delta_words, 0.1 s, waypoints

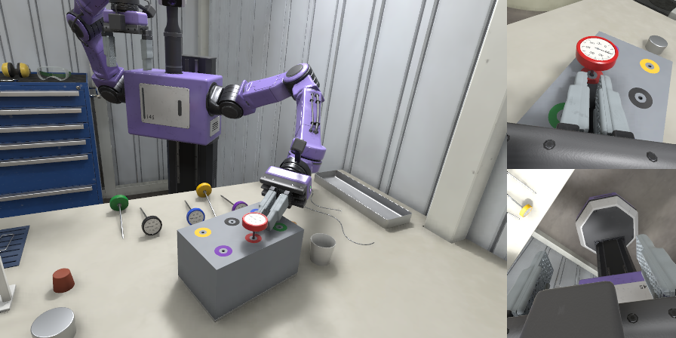R -320 81 862, 0 100 0, -97 0 24, 94. L 43 310 507, -45 36 -82, -87 0 48, 12. Camera 1258, 3 38 92, 100 -7 0

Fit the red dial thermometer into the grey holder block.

R right 0 L right 10 up 10 away 10 open 40
